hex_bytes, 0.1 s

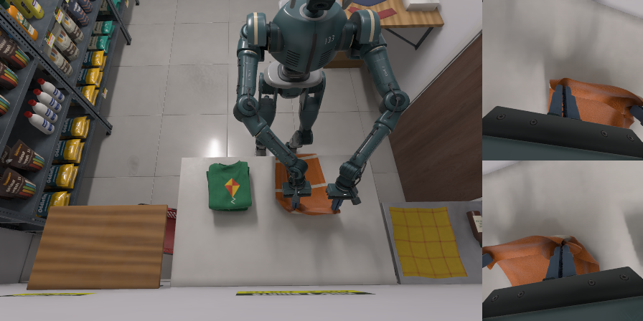R 212 1096 265, 7 89 -45, -100 6 -4, 3. L 380 1094 254, -6 89 -45, -100 -6 1, 4. Base. Camera 1182, -2 92 40, 100 2 0

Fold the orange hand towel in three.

81480785F8008187FDF7F8257FA86B7F8815800F69800800800
